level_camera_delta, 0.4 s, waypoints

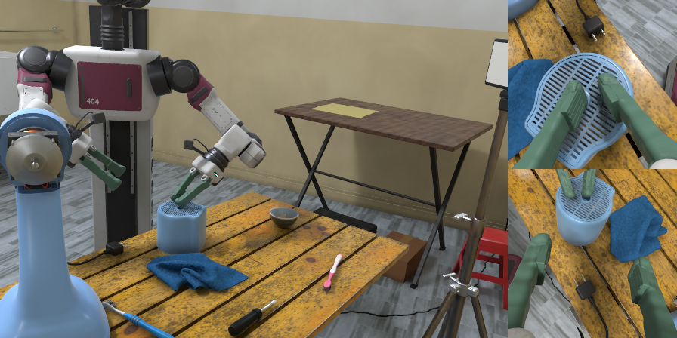R -299 378 1039, 76 64 12, 15 0 -99, 78. L -156 451 1098, -62 67 -41, -55 0 84, 14. Camera 568, 2 31 95, 100 -7 0

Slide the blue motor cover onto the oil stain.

R501501499500500500500 L487505487500493501501
